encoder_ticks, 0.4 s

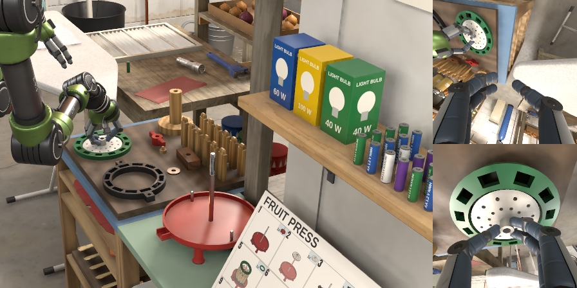R joints -58 10 86 -31 -63 -102, 399 234 851, 4 37 -93, -99 11 0, 13, tips 0 -14 142, 12 16 144, -12 16 145. L joints 52 -7 139 0 -100 -126, 349 450 1034, 46 -26 -85, -4 95 -31, 24, tips 0 21 146, 12 -20 147, -12 -20 147. Torso joints 681. Base. Camera -115 -1528 1773, 41 79 -46, 90 -44 3
1390,2166,3022,1699,1332,890,13,0,-14,142,12,16,144,-12,16,145,2644,1974,3624,2050,907,610,24,0,21,146,12,-20,147,-12,-20,147,681,0,0,2048

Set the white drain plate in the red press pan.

1390,2166,3040,1702,1317,881,0,0,8,131,12,-4,136,-12,-4,136,2644,1974,3624,2050,908,610,24,0,20,146,12,-20,147,-12,-20,147,681,0,0,2048
